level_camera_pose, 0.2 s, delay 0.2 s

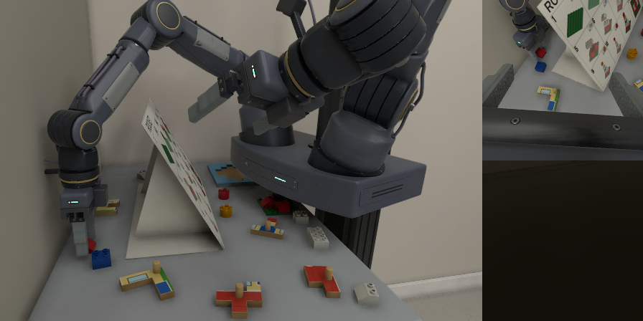R -293 346 585, 0 100 0, -21 0 98, 56. L -11 76 472, -63 53 56, 75 24 62, 110. Base. Camera 367, 1 28 96, 100 -4 0
R427587396500600500479500598056 L497519368437553556575524562110 B500500500

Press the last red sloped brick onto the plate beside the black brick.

R427586396500600500479500598016
